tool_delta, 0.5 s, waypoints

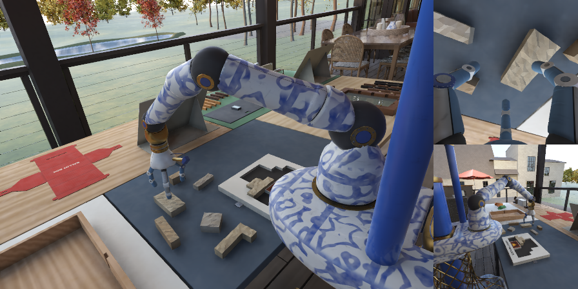R -228 546 771, 1 100 -1, -76 0 -65, 100, tips 0 -58 147, 50 29 147, -51 29 147. Base. Camera 600, -4 46 89, 100 10 0

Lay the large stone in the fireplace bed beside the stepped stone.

R500500500500500500501t500500500i501501500m500500500 B470535500
